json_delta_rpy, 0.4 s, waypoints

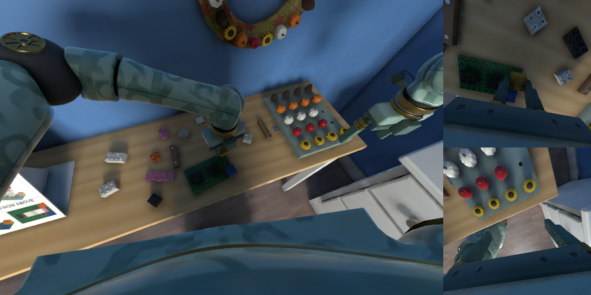R 354 -446 140, 0 0 -100, 0 -100 0, 110. L 407 -46 62, 1 1 -100, 34 -94 0, 30. Base. Camera 165 -9 530, 47 -6 -88, -13 -99 0

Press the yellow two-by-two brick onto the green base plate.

{"right": {"position": {"x": 0.0, "y": 0.1, "z": 0.1}}, "left": {"position": {"x": 0.5, "y": 0.8, "z": -2.5}, "rotation": {"roll": 0.0, "pitch": -0.1, "yaw": 0.0}, "grip": 0.00}, "base": {"forward": 0.0, "left": 0.1, "turn_left": 0.0}}
